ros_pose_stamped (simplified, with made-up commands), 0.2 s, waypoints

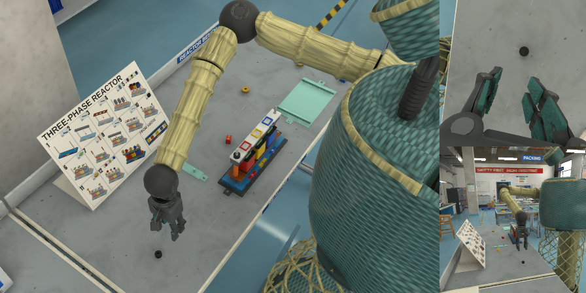R 446 357 97, -1 -1 -100, 99 17 -1, 46. Base. Camera -100 744 1253, 43 -47 -77, -74 -68 0
pose: {position: {x: 0.4458, y: 0.3574, z: 0.0968}, orientation: {x: 0.646, y: 0.764, z: -0.005, w: 0.001}}
gripper: {position: 0.0461}
base: {forward: 0.0000, left: 0.0000, turn_left: 0.000}

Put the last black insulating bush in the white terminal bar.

pose: {position: {x: 0.4453, y: 0.4134, z: 0.0514}, orientation: {x: 0.661, y: 0.751, z: -0.002, w: 0.002}}
gripper: {position: 0.0451}
base: {forward: 0.0001, left: 0.0000, turn_left: 0.000}
